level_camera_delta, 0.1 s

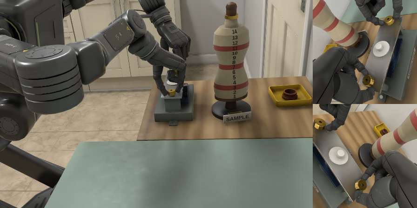R -1 421 841, -1 100 -1, 94 1 33, 13, tips 16 28 124, 15 66 125, 6 45 63, -10 42 56, -22 41 51. L 15 420 999, 0 100 0, -63 0 78, 14, tips 14 -27 124, 16 -69 126, 6 -44 68, -10 -41 60, -21 -40 55. Base. Camera 518, -5 48 88, 99 10 0

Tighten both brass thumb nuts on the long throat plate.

R500500500501453500501t499498500i500500500m500499506r500499504l500499503 L501499499500453500499t501500500i499501499m500501505r500501504l500500502 B500500500
